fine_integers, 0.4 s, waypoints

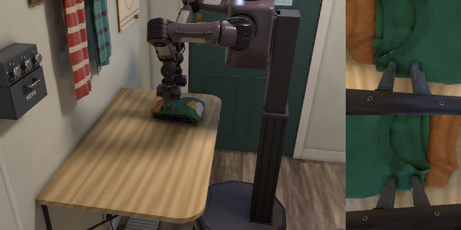R 395 -74 62, 0 0 -100, 100 0 0, 25. L 392 69 62, 0 0 -100, -100 0 0, 25. Base. Camera -3 1570 861, 21 -85 -47, -97 -24 0
39453,-7404,6204,22189,22206,37,2500,39160,6925,6202,22253,-22154,-38,2451,0,0,0

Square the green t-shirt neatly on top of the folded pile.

39819,-7533,5946,22199,22200,-49,2500,39583,6906,6052,22283,-22134,-51,2447,-3,-21,3
